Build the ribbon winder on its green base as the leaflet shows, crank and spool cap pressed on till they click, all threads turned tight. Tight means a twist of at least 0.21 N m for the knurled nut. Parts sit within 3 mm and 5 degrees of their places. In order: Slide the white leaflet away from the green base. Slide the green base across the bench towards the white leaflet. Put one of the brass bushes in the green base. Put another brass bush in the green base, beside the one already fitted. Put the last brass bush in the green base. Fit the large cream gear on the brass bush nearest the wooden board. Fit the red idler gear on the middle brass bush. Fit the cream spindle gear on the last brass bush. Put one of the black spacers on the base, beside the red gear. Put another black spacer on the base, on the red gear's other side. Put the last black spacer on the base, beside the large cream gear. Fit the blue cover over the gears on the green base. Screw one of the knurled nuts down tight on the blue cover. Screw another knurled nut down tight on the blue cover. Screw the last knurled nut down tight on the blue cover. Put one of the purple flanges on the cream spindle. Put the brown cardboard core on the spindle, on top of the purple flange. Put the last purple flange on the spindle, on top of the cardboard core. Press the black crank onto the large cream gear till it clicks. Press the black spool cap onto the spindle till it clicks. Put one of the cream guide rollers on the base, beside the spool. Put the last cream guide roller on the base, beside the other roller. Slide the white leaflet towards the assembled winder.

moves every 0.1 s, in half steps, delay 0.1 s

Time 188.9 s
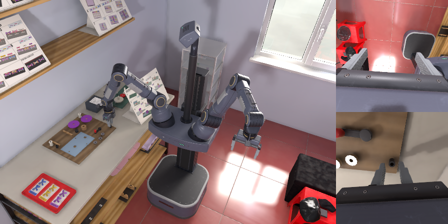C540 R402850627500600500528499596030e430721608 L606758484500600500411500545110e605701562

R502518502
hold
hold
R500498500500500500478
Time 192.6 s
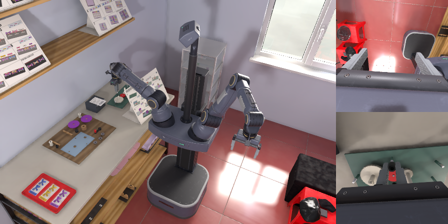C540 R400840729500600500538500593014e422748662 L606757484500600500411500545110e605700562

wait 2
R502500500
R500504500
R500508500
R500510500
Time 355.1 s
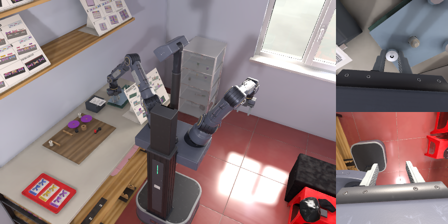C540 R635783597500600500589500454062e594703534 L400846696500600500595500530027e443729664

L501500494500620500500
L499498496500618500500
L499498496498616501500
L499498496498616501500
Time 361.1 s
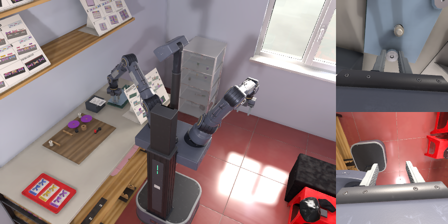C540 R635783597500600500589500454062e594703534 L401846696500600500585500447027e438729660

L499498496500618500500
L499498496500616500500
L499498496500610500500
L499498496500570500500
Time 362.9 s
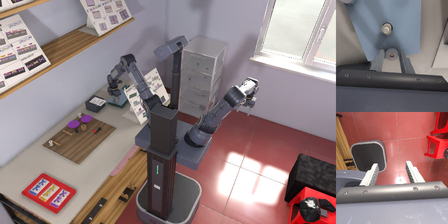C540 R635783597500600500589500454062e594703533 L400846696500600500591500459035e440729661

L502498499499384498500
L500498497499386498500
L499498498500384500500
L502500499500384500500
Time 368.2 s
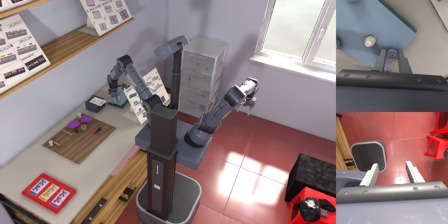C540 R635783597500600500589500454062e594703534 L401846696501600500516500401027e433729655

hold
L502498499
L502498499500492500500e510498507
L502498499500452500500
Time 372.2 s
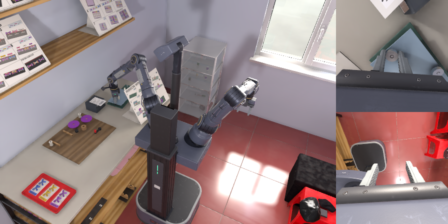C540 R635783597500600500589500454062e594703534 L400846696500600500488500599027e452734673

L502500496500616500500
L502500496500618500500
L502500496499616498500
L502500496499616498500
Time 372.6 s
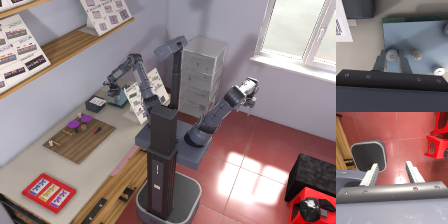C540 R635783597500600500589500454062e594703533 L400846696500600500575500566027e447731668

L502500496500616500500
L502500496500616500500
L501500494500618500500
L501500494499614498500
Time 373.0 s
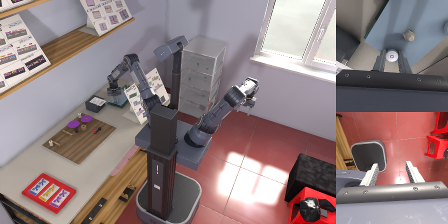C540 R635783597500600500589500454062e594703533 L400846697500600500600500497027e441729663

L501500494499616498500e480498483
L499498496500618500500
L499498496500616500490
L499498496500616500500
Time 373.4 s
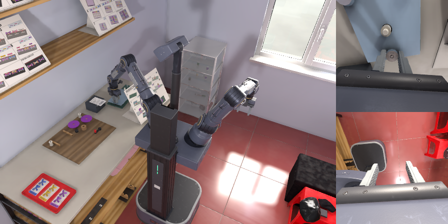C540 R635783597500600500589500454062e594703533 L401846696500600500563500423027e436729659

L499498496500608500500
L499498496500568500500
hold
hold
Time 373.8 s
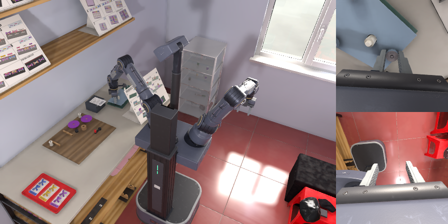C540 R635783597500600500589500454062e594703533 L401847696500600500516500401027e433729656

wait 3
L498498497500500500510
L498498497500500500508
hold
hold
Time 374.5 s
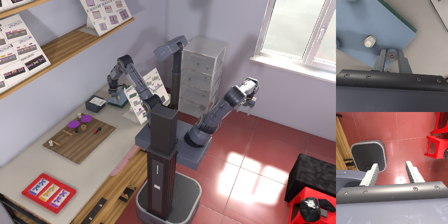C540 R635783597500600500589500454062e594703534 L400847696501600500515500401034e433729656

hold
hold
L502498499500474500500
L502500499500428500500
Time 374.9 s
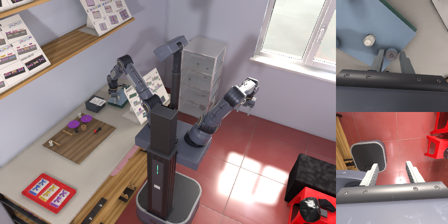C540 R635783597500600500589500454062e594703534 L400846696500600500530500405035e434729656

L502500499500396500500
L502498499500386500500
L502498499500384500500
L502498499500382500500
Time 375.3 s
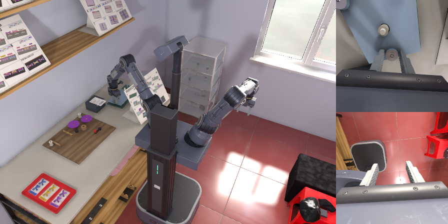C540 R635783597500600500589500454062e594703533 L400846696500600500586500449035e438729660

L500500497500384500500
L500498497500384500500
L500498497500382500500
L500498500500382500500e531510529
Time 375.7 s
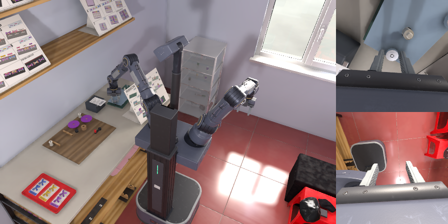C540 R635783597500600500589500454062e594703533 L400846696500600500595500531035e443730665

L499500498499382498500
L500498500500382500500
L500498497500384500500
L502498499500382500500
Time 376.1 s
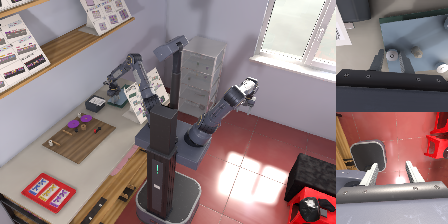C540 R635783597500600500589500454062e594703533 L400846696500600500529500596035e449732670

L500500497500382500500
L500500497500382500500
L500498497500386500500
L502498499500384500500
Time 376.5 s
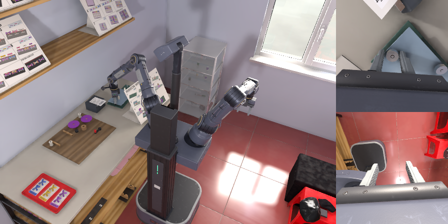C540 R635783597500600500589500454062e594703533 L400846696500600500446500584035e454735675

L500498500500382500500
L499500498500384500500e528524524
L500500497500382500500
L500498497500382500500
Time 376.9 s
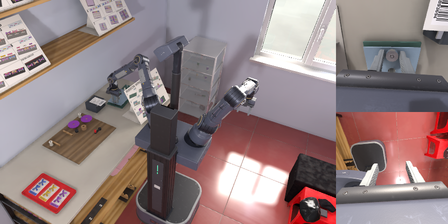C540 R635783597500600500589500454062e594703533 L400847696500600500403500524035e460740680

L500498497500410500475
L499498498501454502500
hold
L500498497500500500500
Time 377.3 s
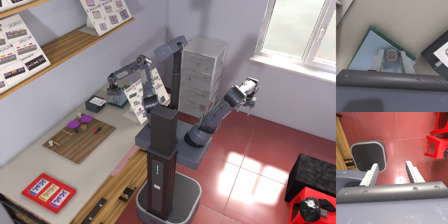C540 R635783597500600500589500454062e594703533 L400846696500600500401500483027e462742682

hold
hold
L500500497500526500500
L500500497500572500500
L500500497500606500500
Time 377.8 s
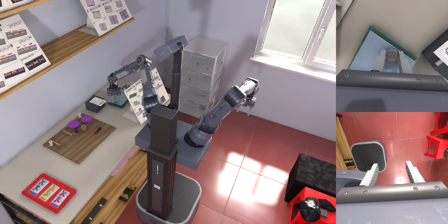C540 R635783597500600500589500454062e594703533 L400846696500600500400500507027e461741681

L500500497500618500500e480480483
L500500497500618500500
L500500497500620500500
L500500497500622500500
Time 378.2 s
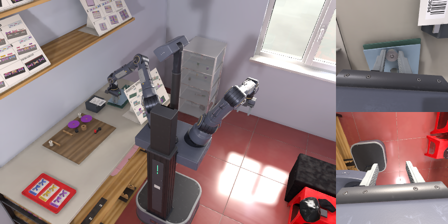C540 R635783597500600500589500454062e594703534 L400847696500600500432500573027e456736676

L500500497500620500500
L500500497500618500500
L500500497500620500500
L500500497500618500500
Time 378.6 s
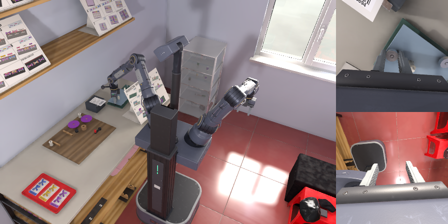C540 R635783597500600500589500454062e594703534 L400847696500600500514500599027e450732671

L500500497499618498500
L502500496499618498500e477492479
L502500496500618500500
L500500497500600500500
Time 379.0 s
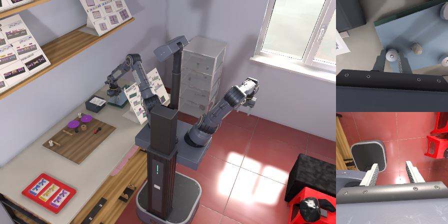C540 R635783597500600500589500454062e594703534 L400847696500600500585500553027e444730666

L500498497500566500500
L500498497500540500500
L500498497500534500500
L500498497500534500500
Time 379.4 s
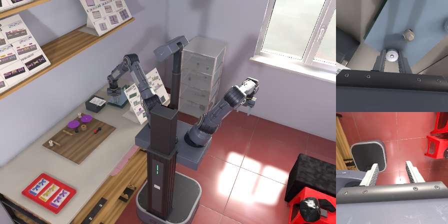C540 R635783597500600500589500454062e594703533 L400847696500600500600500510027e442730664

L499498496500532500500
L499498496500532500500
L499498496500532500500
L500498497500526500500
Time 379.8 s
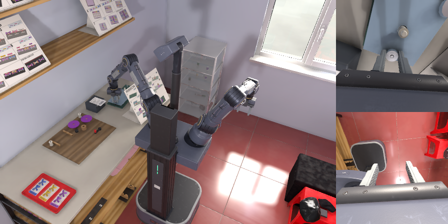C540 R635783597500600500589500454062e594703533 L400847696500600500599500485027e440729662

hold
hold
hold
L499498496500514500500
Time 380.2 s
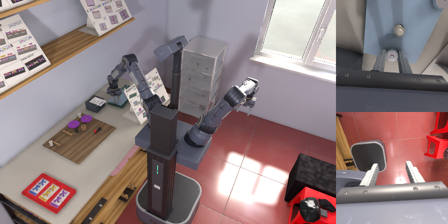C540 R635783597500600500589500454062e594703533 L400847696500600500597500477027e440729662

L499498496500528500500
L499498496500532500500
L499498496500534500500
L500498497500534500500
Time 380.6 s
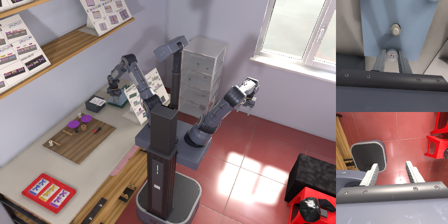C540 R635783597500600500589500454062e594703533 L400847696500600500591500459027e439729661

L500498497500534500500
L502498499500534500500
L502498499500532500500
L502498499500534500500
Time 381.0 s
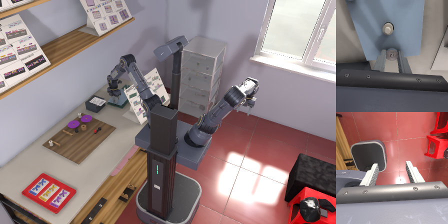C540 R635783597500600500589500454062e594703533 L400847696500600500577500436025e437729659

L502498499500534500500
L502498499500534500500
L502498499500532500500
L502498499500522500500
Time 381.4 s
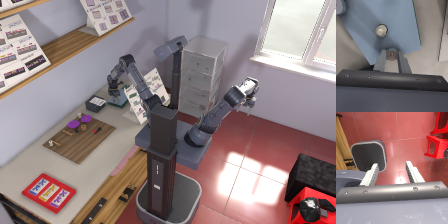C540 R635783597500600500589500454062e594703533 L400847696500600500562500421025e436729658

L502498499500492500500
hold
hold
hold
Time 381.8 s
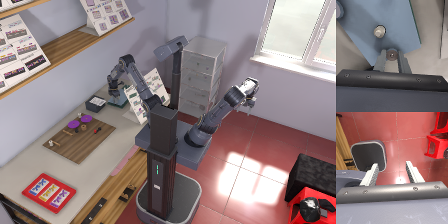C540 R635783597500600500589500454062e594703533 L400847696500600500562500421025e436729658

hold
L500498497500510500500
L500498497500520500500
L500498497500516500500
L500498497500508500500
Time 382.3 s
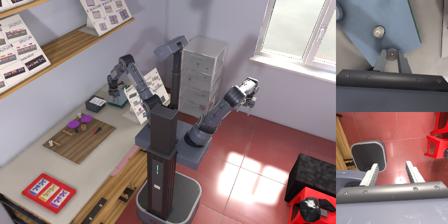C540 R635783597500600500589500454062e594703533 L400847696500600500556500417025e435729658

hold
hold
L500498497500504500510
hold
hold
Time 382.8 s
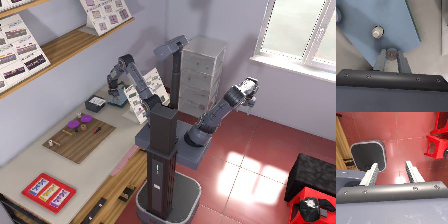C540 R635783597500600500589500454062e594703533 L400847696500600500555500416029e435729658

hold
hold
hold
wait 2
L502474499
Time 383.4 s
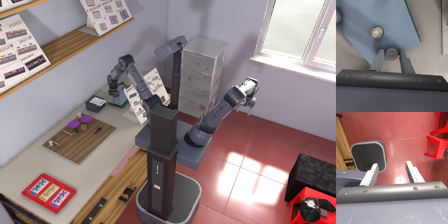C540 R635783597500600500589500454062e594703533 L400846696500600500554500416035e435729658

L502448499
L498420497
L494410492500498500540
L483430480500490500540
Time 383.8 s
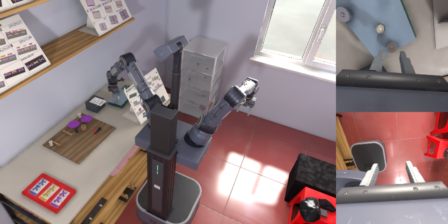C540 R635783597500600500589500454062e594703533 L399830695500600500555500417035e439721652

L470460470500480500540
L458484459500466500540
L452496451502452499540
L439500438502440499533
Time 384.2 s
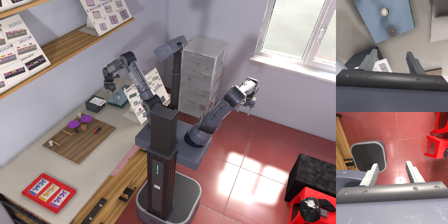C540 R635783597500600500589500454062e594703533 L392827688500600500573500431081e438719648

L427502427500434500500
L419504420500430500500
L418504419500430500500
L419502420500432500500
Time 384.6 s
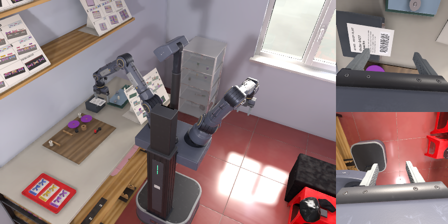C540 R635783597500600500589500454062e594703534 L373828670500600500598500481099e433722646

L420502422500432500500
L420504422500432500500
L420504422500432500500
L421504419500430500500
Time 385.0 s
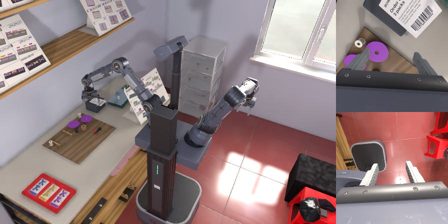C540 R635783597500600500589500454062e594703534 L356829653501600500595499532099e424730645

L422502421500432500500
L423502422500434500500
L425502426500436500500
L439502441501442502500
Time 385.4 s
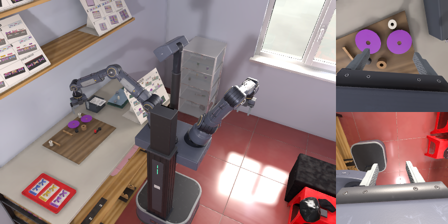C540 R635783597500600500589500454062e594703534 L341830639501600500573499568099e414741640

L452504451500450503500
L460512460498460501500
L466528463500472500500
L478550477501486502500
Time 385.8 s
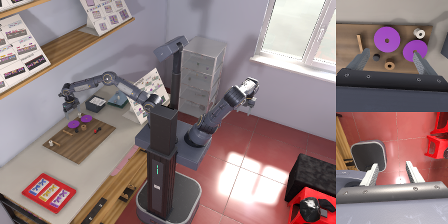C540 R635783596500600500589500454062e594703533 L331834629501600500548500588099e407752634

L490562490
L497556500
L500538500
L502518499
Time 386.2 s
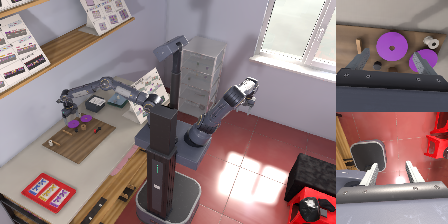C540 R635783597500600500589500454062e594703533 L330845629500600500548500588099e404759633

L502504499500500500500
hold
hold
hold
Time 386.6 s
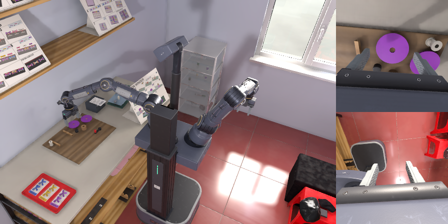C540 R635783596500600500589500454062e594703533 L330846629500600500548500588099e404760633

hold
L503496500
hold
hold
L503498500
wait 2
L504512499500500500497
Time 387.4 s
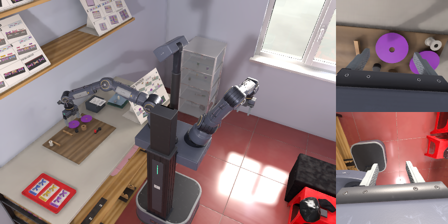C540 R635783596500600500589500454062e594703533 L331845629500600500548500588099e404759633

L504524499
L504532499
L502528499
L502516499
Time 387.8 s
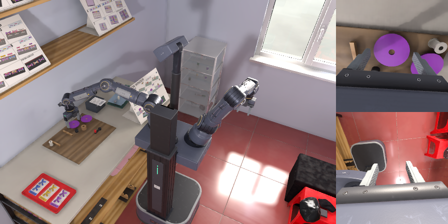C540 R635783597500600500589500454062e594703533 L331852629500600500548500588096e403762633

hold
hold
L503498500500500500474
hold
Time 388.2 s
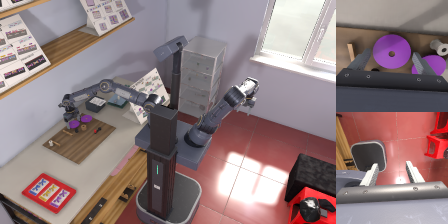C540 R635783596500600500589500454062e594703533 L331852629500600500548500588085e403763633

hold
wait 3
L502474499
L502448499
L500418500
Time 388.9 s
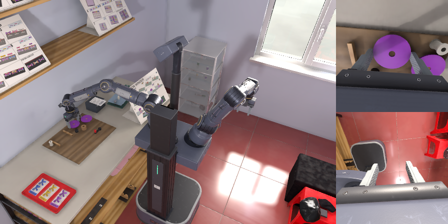C540 R635783597500600500589500454062e594703533 L331849629500600500548500588085e404760633

L506402505
L525412527
L546442553500498500500
L561468572e552440554
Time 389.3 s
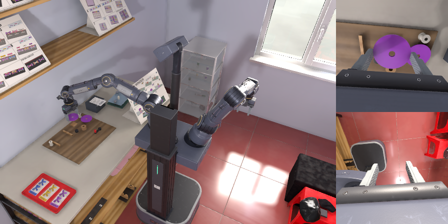C540 R635783596500600500589500454062e594703533 L336831635500600501547500588085e410746637

L568488582500498500500
L570498582
L570498582500498500500
L573498585500498500500
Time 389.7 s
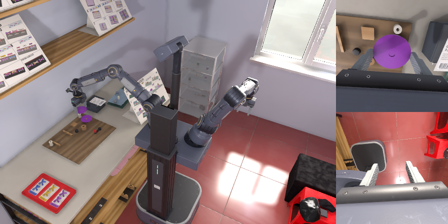C540 R635783597500600500589500454062e594703533 L348829650500600500546500589085e421736647

L571498587499498498500
L570498585499496498500
L570498582
L570498582502498499500
